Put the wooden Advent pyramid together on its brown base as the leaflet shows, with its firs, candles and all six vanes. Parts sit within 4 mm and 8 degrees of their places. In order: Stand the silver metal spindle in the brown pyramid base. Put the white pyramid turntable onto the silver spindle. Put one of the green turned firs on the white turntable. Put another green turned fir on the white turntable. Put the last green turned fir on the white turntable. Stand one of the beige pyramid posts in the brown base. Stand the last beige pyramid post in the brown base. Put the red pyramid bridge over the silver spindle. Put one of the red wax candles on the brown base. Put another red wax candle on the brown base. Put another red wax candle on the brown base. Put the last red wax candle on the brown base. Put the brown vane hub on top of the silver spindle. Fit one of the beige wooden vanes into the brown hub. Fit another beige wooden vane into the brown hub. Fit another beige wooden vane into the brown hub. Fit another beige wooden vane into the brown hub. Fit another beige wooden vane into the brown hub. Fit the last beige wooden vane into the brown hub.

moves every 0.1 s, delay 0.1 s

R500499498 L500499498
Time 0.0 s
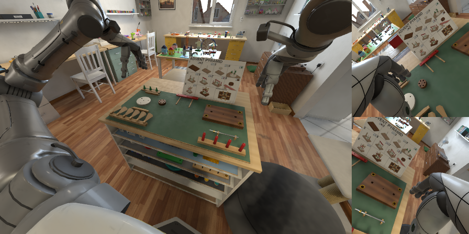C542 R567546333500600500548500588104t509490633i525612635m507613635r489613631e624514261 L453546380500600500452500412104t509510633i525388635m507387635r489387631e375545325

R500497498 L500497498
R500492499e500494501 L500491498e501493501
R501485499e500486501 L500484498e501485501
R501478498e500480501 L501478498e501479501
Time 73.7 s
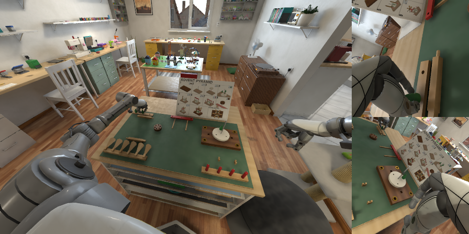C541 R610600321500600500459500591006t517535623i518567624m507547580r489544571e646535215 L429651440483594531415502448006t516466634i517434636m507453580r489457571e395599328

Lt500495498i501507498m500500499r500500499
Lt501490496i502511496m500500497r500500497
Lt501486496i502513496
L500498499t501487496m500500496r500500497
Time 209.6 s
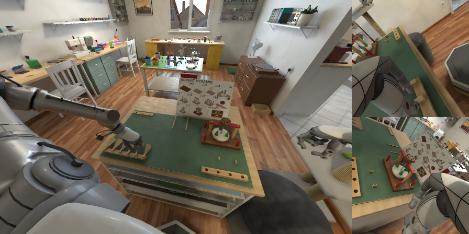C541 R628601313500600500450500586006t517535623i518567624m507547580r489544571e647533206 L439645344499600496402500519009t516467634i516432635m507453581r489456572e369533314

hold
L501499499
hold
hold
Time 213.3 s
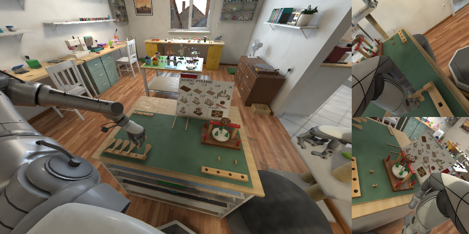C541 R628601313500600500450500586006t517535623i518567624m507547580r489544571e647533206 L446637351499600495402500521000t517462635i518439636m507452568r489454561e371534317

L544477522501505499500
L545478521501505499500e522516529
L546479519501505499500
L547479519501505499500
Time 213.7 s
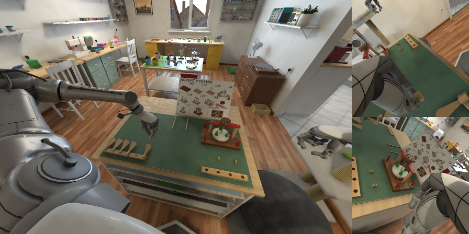C541 R628601313500600500450500586006t517535623i518567624m507547580r489544571e647533206 L465628361500600495404501528000t517462635i518439636m507452568r489454561e378541328

L548481517501505499500
L549481516501505499500
L549481515501505499500
L549481514501506499500
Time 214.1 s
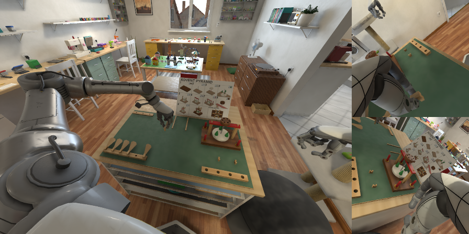C541 R628601312500600500450500586006t517535623i518567624m507547580r489544571e646533206 L485620369500600495406502535000t517462634i518439636m507452568r489454561e390548340

L549482513501506499500e544507527
L550483513501505499500
L550484512501505499500
L551484511501505499500
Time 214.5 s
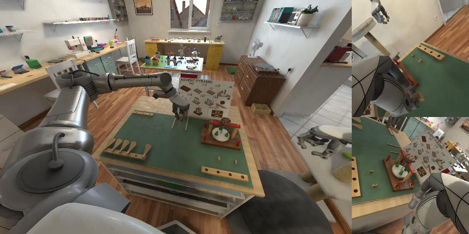C541 R628601312500600500450500586006t517535623i518567624m507547580r489544571e646533206 L507612375501600496410502543000t517462634i518439636m507452568r489454561e408551351

L551485510502505499500
L551486510502505499500e555501514
L551487509501505499500e558500511
L551488507501505499500e558500507
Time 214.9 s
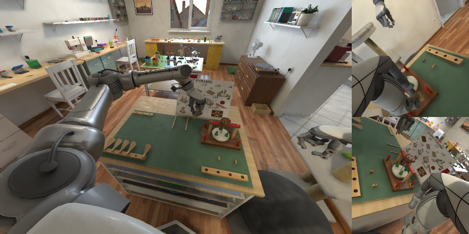C542 R627601312500600500450500586006t517535623i518567624m507547580r489544571e646533205 L529606380501600497413503550000t517462634i518439636m507452568r489454561e430553358

L552490506501505499500t504484495r500499499e560500503
L552491505502505499500e565499500
L553494502502505499500e566498495
L553497499501505498500
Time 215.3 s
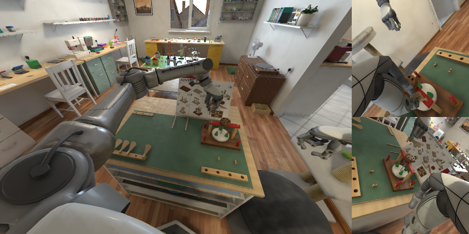C541 R627601312500600500450500586006t517535623i518567624m507547580r489544571e646533205 L552602383502600497418503557000t517461635i518439636m507452568r489453560e456552359

L549502494501503499500
L542509490501502499500
L526511492502501499500
L509512495t504484494
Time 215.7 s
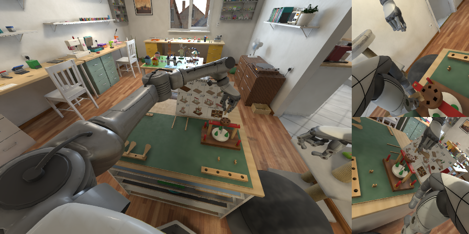C541 R627601312500600500450500586006t517535623i518567624m507547580r489544571e646533205 L573603381502600496421504561000t517461635i518439636m507452568r489453560e480553354

L499509499t504484494
Lt504484495
L498501499t504485495
Lt504485495
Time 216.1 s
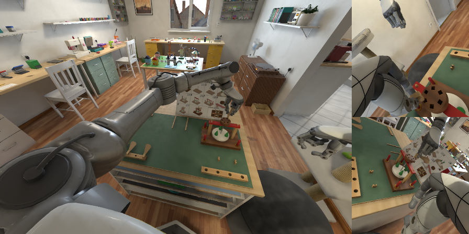C542 R627601312500600500450500586006t517535623i518567624m507547580r489544571e646533205 L576607380503600498421504562000t517461634i518439636m507452568r489453560e483555353

Lt505484495
Lt505484495
Lt505484495i501515494
Lt505484495
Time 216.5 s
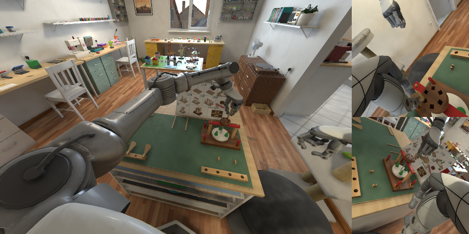C541 R627601312500600500450500586006t517535623i518567624m507547580r489544571e646533205 L576608380503600498421504562000t517461634i518439636m507452568r489453560e483555353

L497498499t505484495
L496498499t505484495
Lt505485495
Lt505485495
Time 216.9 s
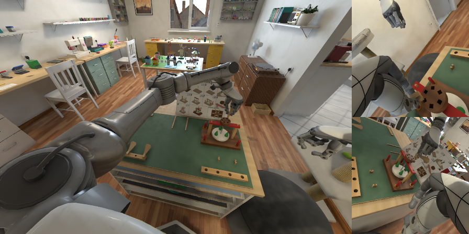C541 R627601312500600500450500586006t517535623i518567624m507547580r489544571e646533205 L575607380503600498421504562000t517461634i517439636m507452568r489453560e482555353

Lt505485495
Lt505485495
L498500498500501500500t505485495
L498501498499502500500t505484495
L498502499499503501500t505484495
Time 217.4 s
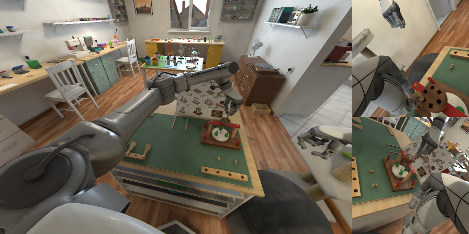C541 R627601312500600500450500586006t517535623i518567624m507547580r489544571e646533205 L575607380503600498422504562000t517461634i517439636m507452568r489453560e482555353

L499502499500503501500t505485495
L499501498500503501500t505485495
L498501499t505485495
L498501499t505485495
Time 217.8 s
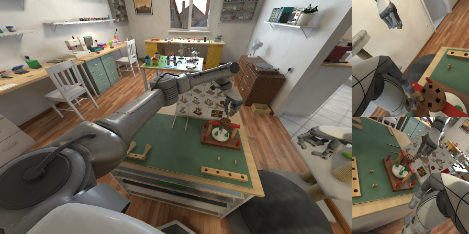C541 R627601312500600500450500586006t517535623i518567624m507547580r489544571e646533205 L575609380501600497424503565000t517461634i517439636m507452568r489453560e485555352

L498502499t505485495
L498503499t505485495
Lt505485495
L498501498t505485495
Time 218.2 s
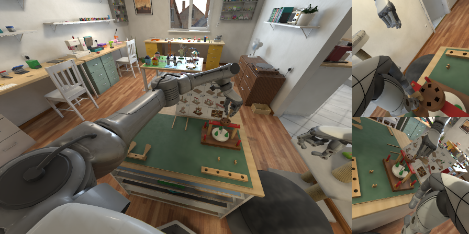C541 R627601312500600500450500586006t517535623i518567624m507547580r489544571e646533205 L575610380501600497425503566000t517461634i517439636m507452568r489453560e486556351

Lt505485495
L498499499t505484495
Lt505484495
Lt505485495
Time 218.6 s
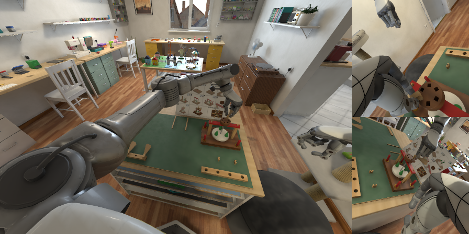C541 R627601312500600500450500586006t517535623i518567624m507547580r489544571e646533205 L575611380501600497425503566000t517461634i517438636m507452568r489453560e486556351

Lt504485495
L498502499t504485495
L497506499t504485495
L497506498t504484495
L498503499501499499500t504484495
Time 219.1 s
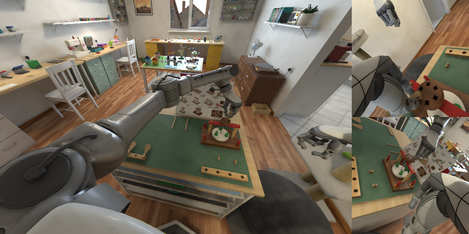C541 R627601312500600500450500586006t517535623i518567624m507547580r489544571e646533205 L575612380501600497425503566000t517461634i517438636m507452568r489453560e486557351

L498500499
L498499499500500500500
hold
hold
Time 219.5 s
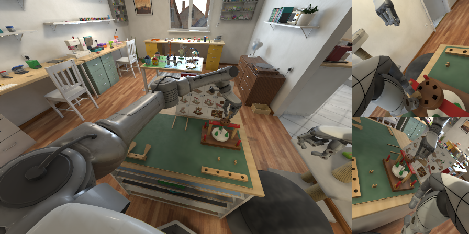C541 R627601312500600500450500586006t517535623i518567624m507547580r489544571e646533205 L575613380502600497424503565000t517461634i517438636m507452568r489453560e485558352

hold
Lt503490497i502510497
Lt500498499i500502499
Lt500501500i500499500
hold
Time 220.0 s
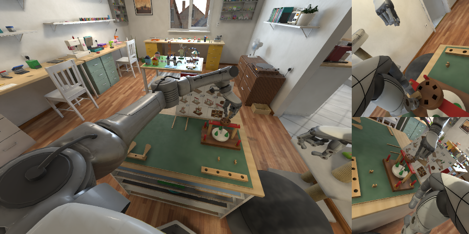C541 R627601312500600500450500586006t517535623i518567624m507547580r489544571e646533205 L575613380501600497424503565001t516462634i517437636m507452568r489453560e486558351

Lt500501500i500499500
hold
Lt499503500i499496500
Lt499506499i499494499m500500502r500502504
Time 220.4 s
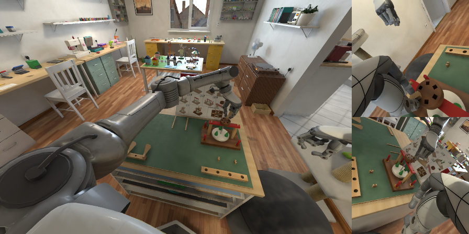C541 R627601312500600500450500586006t517535623i518567624m507547580r489544571e646533205 L575613380501600497424503565004t516464635i517436636m507452568r489453560e486558351

Lt499504499m500501508r500503507
Lt500502500i500497500m500500506r500503507
L498496499m500500503r500501506
L498490499i500501500m500500502r500500505e504493498
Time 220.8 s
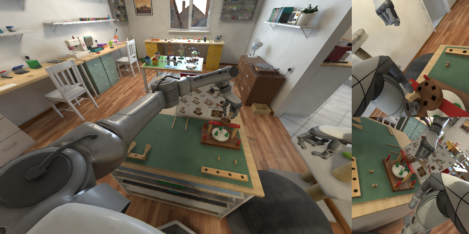C541 R627601312500600500450500586006t517535623i518567624m507547580r489544571e646533205 L575613380501600497424503565011t515468634i516430636m507453574r489456567e486558351

L493483498e496490502
L479479493499499500500m500500502r500500502e474491510
L465480489498498501500m500500502e456493514
L453488486497496501500m500500502
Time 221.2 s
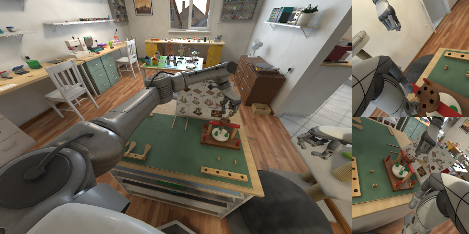C541 R627601312500600500450500586006t517535623i518567624m507547580r489544571e645533205 L570606378501600497424503564010t515468634i517431636m507453576r489456571e479555354

L447497484496494502500m500500502
L446503483495494503500m500500502
L447507483495494503500m500500502e445501502
L448510483495494503500m500500502
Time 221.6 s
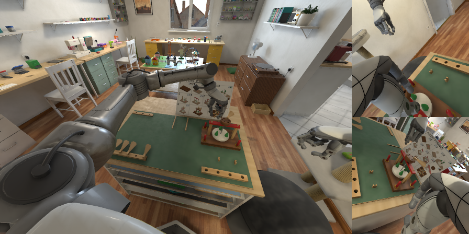C541 R627601312500600500450500586006t517535623i518567624m507547580r489544571e646533205 L549606372498600492419503558010t515468634i517431636m507453579r489456571e454554359

L448511483494494503500
L448511484494494503500
L447513484495494503500
L448514484495494503500e454498488
